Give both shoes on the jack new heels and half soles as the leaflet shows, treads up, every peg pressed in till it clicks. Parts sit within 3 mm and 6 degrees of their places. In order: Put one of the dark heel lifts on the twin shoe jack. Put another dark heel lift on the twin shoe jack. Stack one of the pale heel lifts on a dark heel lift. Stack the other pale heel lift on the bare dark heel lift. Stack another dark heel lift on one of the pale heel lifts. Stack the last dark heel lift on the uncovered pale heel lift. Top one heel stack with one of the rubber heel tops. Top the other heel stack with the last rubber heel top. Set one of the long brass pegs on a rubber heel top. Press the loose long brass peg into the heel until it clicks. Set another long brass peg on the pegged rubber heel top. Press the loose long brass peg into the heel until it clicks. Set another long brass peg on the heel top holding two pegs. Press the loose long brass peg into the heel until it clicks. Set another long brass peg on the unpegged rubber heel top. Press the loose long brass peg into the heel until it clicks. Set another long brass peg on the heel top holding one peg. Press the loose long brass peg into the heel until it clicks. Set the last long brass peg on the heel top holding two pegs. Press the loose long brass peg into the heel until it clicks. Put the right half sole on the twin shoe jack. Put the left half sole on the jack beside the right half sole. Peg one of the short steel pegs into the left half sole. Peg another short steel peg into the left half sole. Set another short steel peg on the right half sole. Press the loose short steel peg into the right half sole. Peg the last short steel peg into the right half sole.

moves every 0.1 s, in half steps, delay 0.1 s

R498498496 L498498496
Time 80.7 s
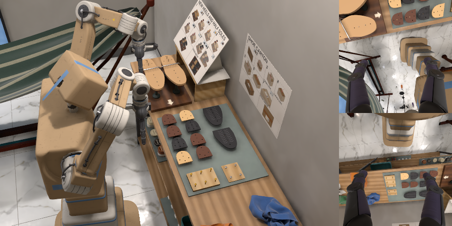C547 R466816525500600500485500599126t500426646i500574647e446745470 L459816620500600500516500401126t500575646i500426647e406748632

R498494496 L497492498
R497482498e513494505 L497482498e502484497
R497468498e521484508 L498466496e503468499
R499454497e520472510 L498454496e504458498
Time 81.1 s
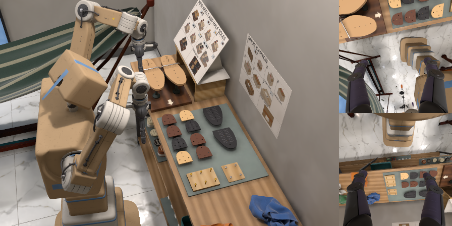C547 R466813525500600500485500599126t500426646i500574647e447745470 L459813620500600500516500401126t500575646i500426647e405747632

R498446496e509466512 L499444497e502454492
R497446498e505464512 L498444499e502452492
R497452498e504462509 L498450496e504458498
R498456496e503462507 L498454496e504458500
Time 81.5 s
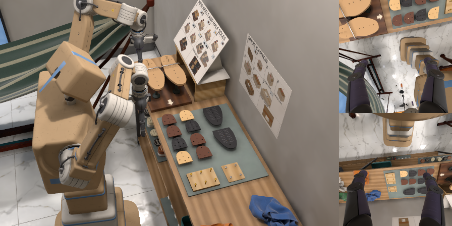C547 R466803525500600500485500599126t500426646i500574647e449738472 L459803620500600500516500401126t500575646i500426647e405737631

R499454497e500458504 L499454497e504458500
R499454497e498458503 L499454497e504456500
R497454498e501458503 L498454496e503456499
R497456498e501458503 L497454498e503458499
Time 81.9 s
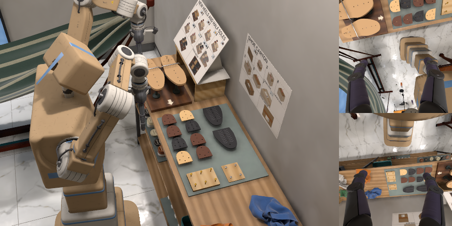C547 R466793525500600500485500599126t500426646i500574647e449729472 L459793620500600500516500401126t500575646i500426647e406728631

R498456496e501458503 L497456498e503458499
R498466496e507464500 L498464496e504462505
R498480496e510476499 L498478496e505476508
hold
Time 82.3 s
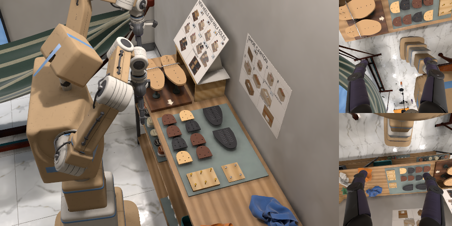C547 R466786525500600500485500599126t500426646i500574647e450720472 L459785620500600500516500401126t500575646i500426647e405719631

hold
hold
hold
hold
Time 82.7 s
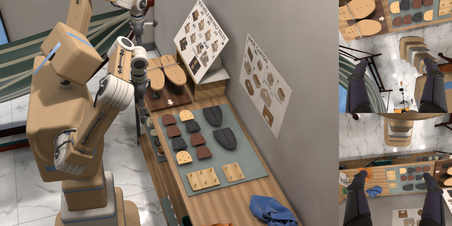C547 R466785525500600500485500599126t500426646i500574647e451719472 L459785620500600500516500401126t500575646i500426647e406718632

B500501497
B501503489
B502506476
B504510464
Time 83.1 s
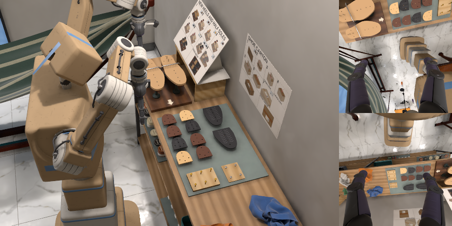C547 R466785524500600500487500599126t500426646i500574647e450719472 L461785619500600500514500401126t500575646i500426647e407718632

B505513452
B506516443
B507518434
B508520427
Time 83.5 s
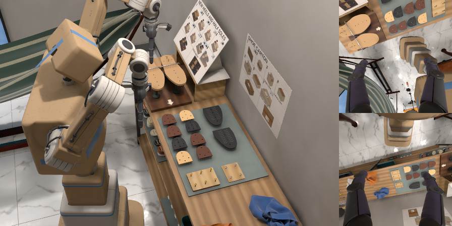C547 R467785520500600500502500600126t500426646i500574647e444719471 L477785615500600500499500400126t500575646i500426647e423718635

B509521422
B509521419
B509521422
B509521424
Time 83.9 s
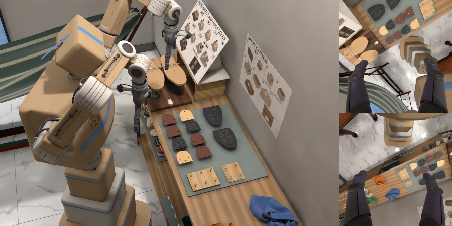C547 R467785513499600500524500597126t500426646i500574647e434719470 L498785603499600500477500403126t500575646i500426647e450718635

B508519428
B507517436
B506515445
B504512455
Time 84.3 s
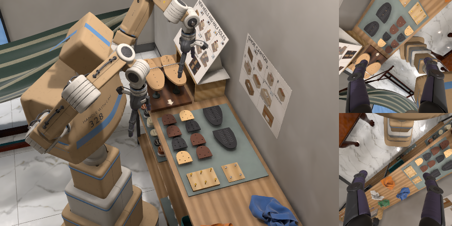C547 R466785506499600500544500590126t500426646i500574647e425719471 L514785588500600500457500410126t500575646i500426647e474718629

B503509467
B502506479
hold
hold
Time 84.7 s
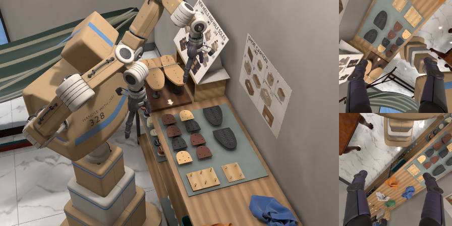C547 R465785504499600500551500586126t500426646i500574647e420719473 L520785582500600500450500414126t500575646i500426647e486718625

hold
hold
hold
hold
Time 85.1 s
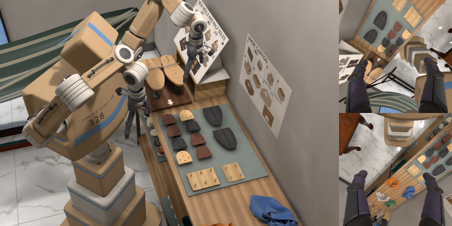C547 R465785504499600500551500586126t500426646i500574647e420719473 L520785582500600500450500414126t500575646i500426647e486718625

L496498503500498500500
L499496508498492500500
L503498520494486501500e495504519
L504500530492478501500e491508532
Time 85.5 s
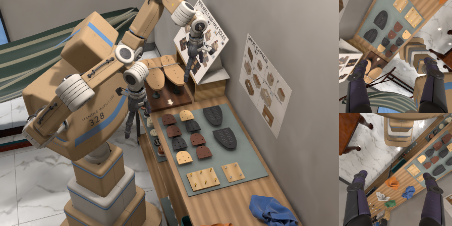C547 R465785504499600500551500586126t500426646i500574647e420719473 L521785583499600499453499412126t500575646i500426647e486718626

L504502540488472504500e490512542
L505506546485466506500e489516550
L504512552483460509500e487522559
L500520553482456513500e486532565
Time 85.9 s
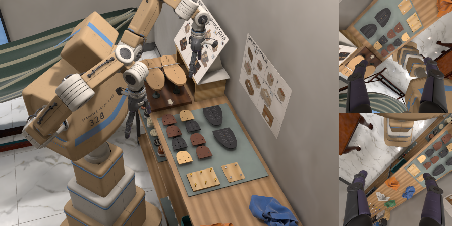C547 R465785504499600500551500586126t500426646i500574647e420719473 L522787591497599489474488404126t500575646i500426647e484721635

L496528551476452518500e486542569
L491538546475454522500e486552571
L486548539472452527500e489564573
L479556523471454533500e494574568
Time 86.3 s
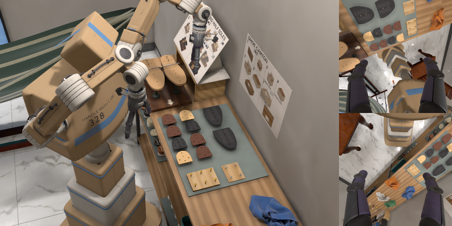C547 R465785504499600500551500586126t500426646i500574647e420719473 L522794602490594469510470405126t500575646i500426647e480730650

L472564504468458539500e499584563
L465568485468464545500e508590551
L467572471473466549500e518596538
L476580463483462549500e524600527
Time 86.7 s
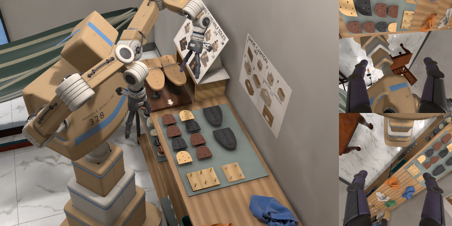C547 R465785504499600500551500586126t500426646i500574647e420719472 L516808601476579443548459423126t500575646i500426647e479747664

L493590465499454549500e530596514
L503602465513448549500e536592501
L504610461523448547500e545588487
L501608455531452544500
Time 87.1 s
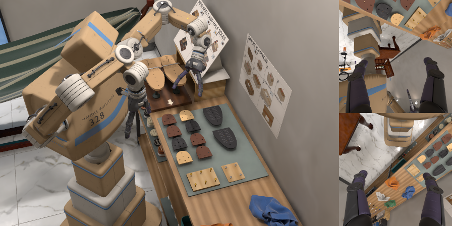C547 R465785504499600500551500586126t500426646i500574647e420719472 L515828593471569434582483445126t500575646i500426647e486768668

L496604450538456539500
L493596453541462532500e558552455
L494586458544466526500e557532447
L499574468545470515500e556514443
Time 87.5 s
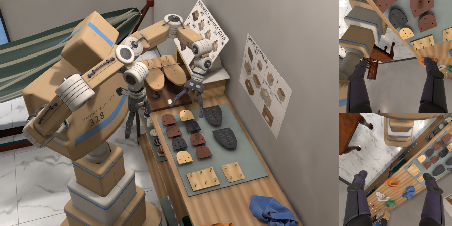C547 R465785504499600500551500586126t500426646i500574647e420719472 L515850583468577445594519472126t500575646i500426647e497783660

L503568477548470507500e556506439
L510556488548472499500e549502438
L520542497544474493500e544492441
L525532504541476488500e538482444
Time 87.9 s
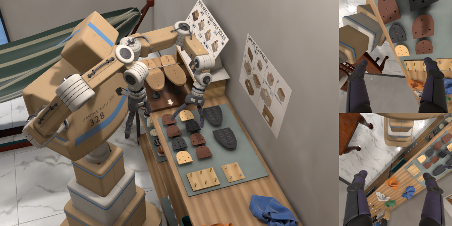C547 R465785504499600500551500586126t500426646i500574647e420719472 L518865579474591467596528501126t500575646i500426647e508784648

L530522512536478484500e533478449
L535512515532480481500e527478453
L537506517527484480500e520472459
L533500517523486480500e519476465
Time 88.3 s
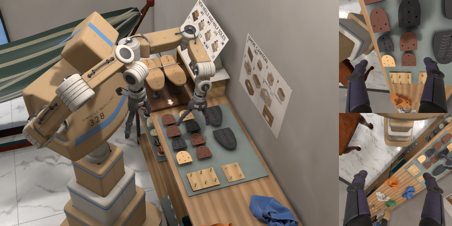C547 R465785504499600500551500586126t500426646i500574647e420719473 L525870582488599488597514522126t500575646i500426647e515780637

L528496514518488483500e512480472
L520496509512492488500e511486480
L511496506507494493500e506490487
L503496504503498495500e503494493
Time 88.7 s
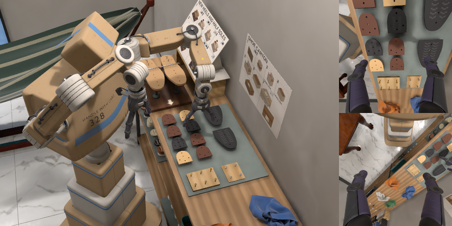C547 R465785504499600500551500586126t500426646i500574647e420719473 L532870586499600499595502530126t500575646i500426647e517776632

L498496500502500498500e501500494
hold
hold
hold
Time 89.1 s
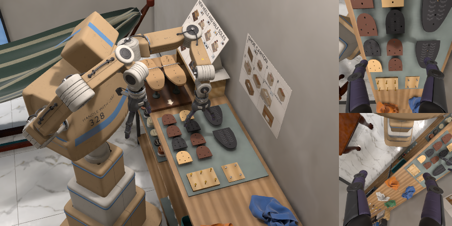C547 R465785504499600500551500586126t500426646i500574647e420719473 L532870586500600500595500530126t500575646i500426647e518775631

hold
hold
L494494499
hold
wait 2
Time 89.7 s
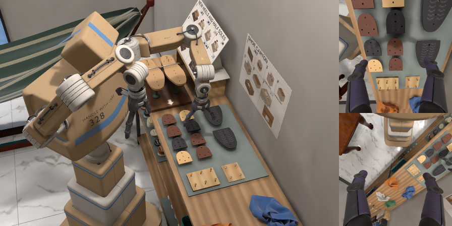C547 R465785504499600500551500586126t500426646i500574647e420719473 L532870586500600500595500530126t500575646i500426647e517775631

R477498465e475490469 L497536496t500493500i500507500
R455498432e445480442 L497578494t500488500i500512500
R444498413e426476436 L495596493t500489500i500511500
R447498415e426480451 L495590495t500491500i500511500
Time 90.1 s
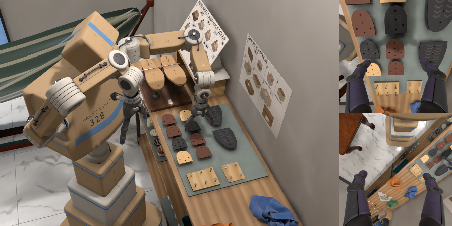C547 R460785495500600500551500586126t500426646i500574647e414717466 L532881585499600500595501530113t500565646i500435647e518779628

R448496421e434488453 L496564499t500493500i500511500
R451498429e447498455 L498536500500502498500t500495500i500511500
R469498454 L498512500t500495500i500511500
R487498482 Lt500494500i500504500
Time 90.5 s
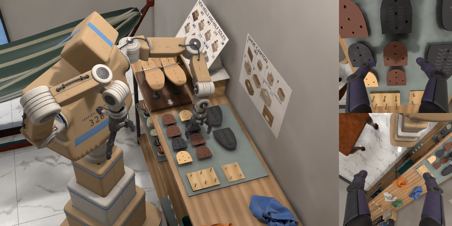C547 R450785479500600500551500586126t500426646i500574647e399714454 L532893585500600501596500529092t500556646i500448647e519787624

Lt500493500i500504500
Lt500497500i500501500
Lt500495500i500515499
Lt500499500i500502500
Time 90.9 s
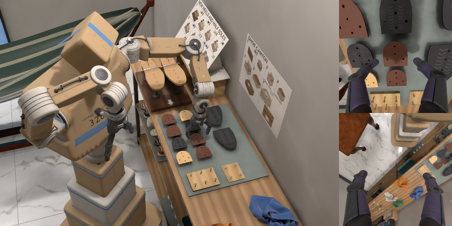C547 R450785478499600500551500586126t500426646i500574647e397714453 L532893585500600500596500529081t500550646i500453647e519787624

R494498499 Lt500497500
R491496497 Li500494500
hold
hold
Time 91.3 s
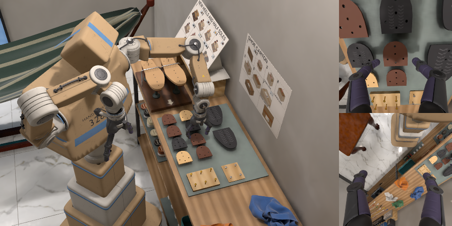C547 R449785478499600500551500586126t500426646i500574647e397714453 L532893585500600500596500529076t500547646i500455647e519787624

hold
L498516498
L498534498
L498538498
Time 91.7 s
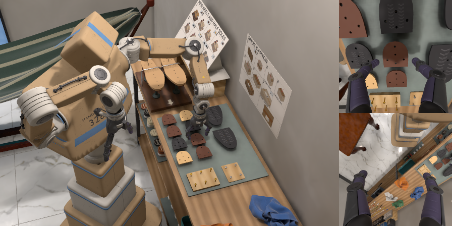C547 R449785478499600500551500586126t500426646i500574647e397714453 L532896584500600500596500529076t500547646i500454647e519788623

L498532498
L498518500
hold
hold
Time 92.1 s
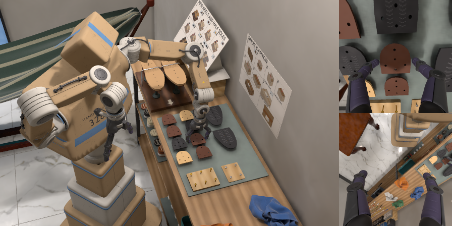C547 R449785478499600500551500586126t500426646i500574647e397714453 L532902584500600500596500529076t500547646i500454647e519793621

hold
Lt500494500i500506500
Lt500499500i500503500
Lt500496500i500506500
Lt500496500i500505500
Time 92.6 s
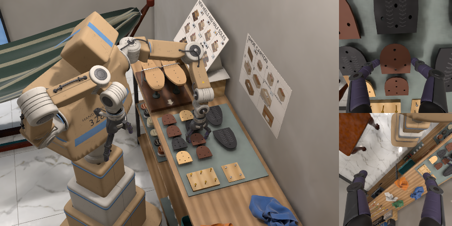C547 R449785478499600500551500586126t500426646i500574647e397714453 L532902584500600500596500529070t500544647i500457647e519793621

hold
Lt500499500
Lt500498499i500506499
Lt500497499i500507499
L496492499t500496499
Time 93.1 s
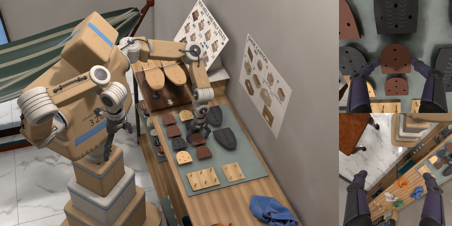C547 R449785478499600500551500586126t500426646i500574647e397714453 L532902584500600500596500529068t500543646i500459647e519793621

L496472499t500495500
L495448505
L486436526
L472436553
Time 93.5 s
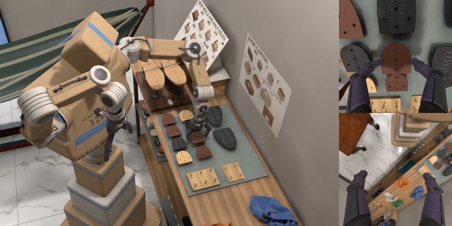C547 R449785478499600500551500586126t500426646i500574647e397714453 L531897585500600500596500530067t500543646i500459646e519790623

L459442577500498500500
L455450590
L452454596
L450456595
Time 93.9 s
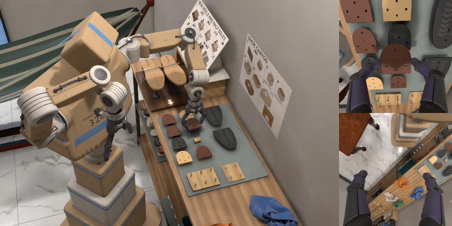C547 R449785478499600500551500586126t500426646i500574647e397714453 L525885599501600500595499530067t500543646i500459646e512783642

L450456595500500502500
L450454595
L452454594
L452456594
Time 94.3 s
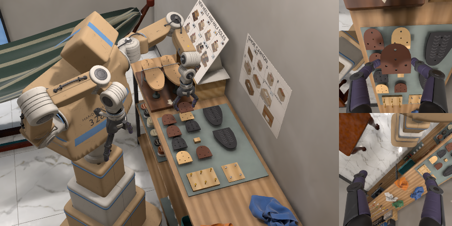C547 R449785478499600500551500586126t500426646i500574647e397714453 L515875620501600499595500530067t500543646i500459646e494780663

L448462599
L446466599e386486546
Re504500501 L442474600e391462531
L442480598e403444517
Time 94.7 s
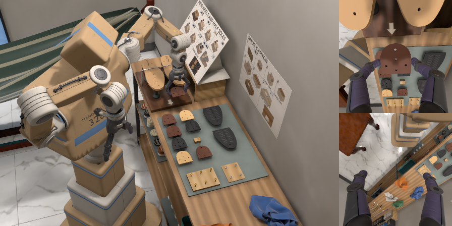C547 R449785478499600500551500586126t500426646i500574647e397714453 L504868640500600499595500530067t500543646i500459646e469780675

L441486602502498500500e402444509
L438490600502498500500
L436494601
L436496599
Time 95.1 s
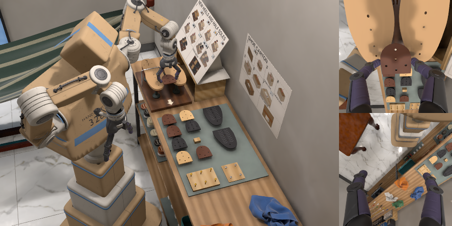C547 R449785478499600500551500586126t500426646i500574647e397714453 L492865661500600499595500531067t500543646i500459646e448770678

L436498599e434490490
L436498597502500500500e448496490
L437498594
L437496594
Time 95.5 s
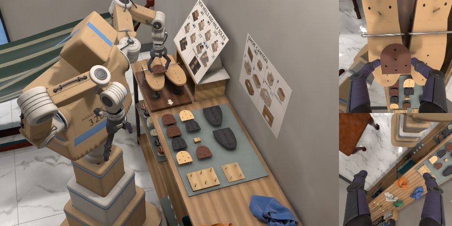C547 R449785478499600500551500586126t500426646i500574647e397714453 L479865682500600499595500531067t500543646i500459646e434767675

L436498599
L441502590
L459508563
L482510529
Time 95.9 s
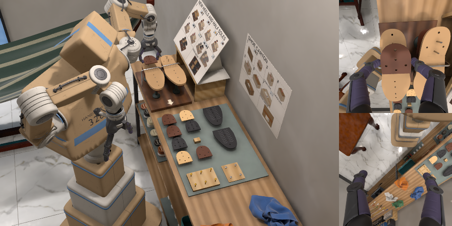C547 R449785478499600500551500586126t500426646i500574647e397714453 L466866702500600499595500531067t500543646i500459646e430765674

L497506507
L500500498
hold
hold
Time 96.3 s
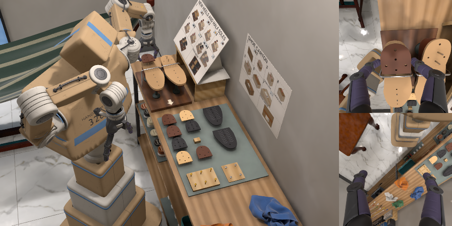C547 R449785478499600500551500586126t500426646i500574647e397714453 L464868706500600500595500531067t500543646i500459646e431766675

hold
hold
L502498498
hold
hold
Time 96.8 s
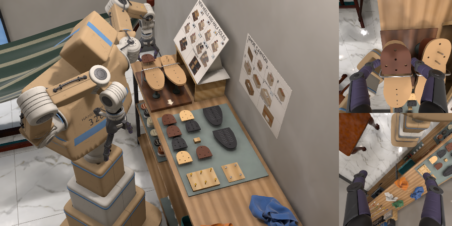C547 R449785478499600500551500586126t500426646i500574647e397714453 L465868706500600500595500531067t500543646i500459646e431766675

L500496498
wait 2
L498500498
L496502499502500500500
L494504499
